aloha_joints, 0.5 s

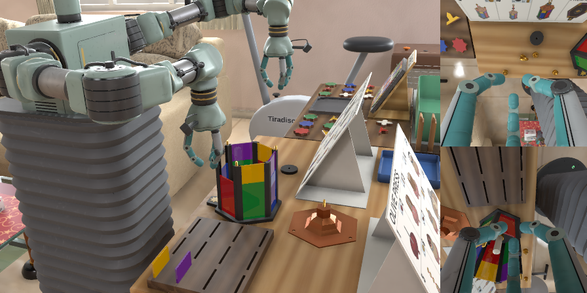R joints 92 25 -93 113 -122 105 89, 427 -67 949, 0 1 -100, -83 56 1, 24, tips 0 -20 147, 17 10 146, -17 10 146. L joints 112 61 -108 99 -115 109 -58, 477 385 1019, 0 0 -100, 51 -86 0, 33, tips 0 25 146, 21 -12 147, -21 -12 147. Torso joints 362. Base. Camera 852 -962 1412, -37 84 -40, 92 38 -6
[1.952, 1.071, -1.878, 1.725, -2.006, 1.909, -1.018, 0.23, 0.000, 0.025, 0.146, 0.021, -0.012, 0.147, -0.021, -0.012, 0.147, 1.612, 0.443, -1.619, 1.981, -2.133, 1.839, 1.546, 0.17, 0.000, -0.020, 0.147, 0.017, 0.010, 0.146, -0.017, 0.010, 0.146, 0.362, 0.000, 0.000, 0.000]

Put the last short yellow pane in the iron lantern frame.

[1.951, 1.071, -1.878, 1.724, -2.006, 1.909, -1.020, 0.24, 0.000, 0.024, 0.146, 0.021, -0.012, 0.147, -0.022, -0.013, 0.147, 1.571, 0.861, -1.800, 2.147, -2.193, 1.653, 0.973, 0.17, 0.000, -0.020, 0.147, 0.017, 0.010, 0.146, -0.018, 0.010, 0.146, 0.362, 0.000, 0.000, 0.000]
